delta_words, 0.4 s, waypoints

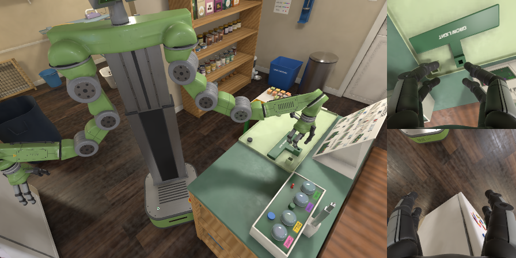R -802 746 444, 0 100 0, 13 0 -99, 126, tips 18 -74 147, 18 74 147, -18 74 147, -18 -74 147. L 484 739 640, 2 100 -5, 92 0 39, 47, tips 19 31 146, 18 -31 147, -18 -31 147, -18 31 146. Base. Camera 853, -5 69 72, 100 8 0

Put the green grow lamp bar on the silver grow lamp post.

R right 0m500500500r500500500 L right 7 down 43 away 29 tipnear 1 ccw 18 tipright 1 open 1t500500500i500500500m500500500r500500500 B500500500
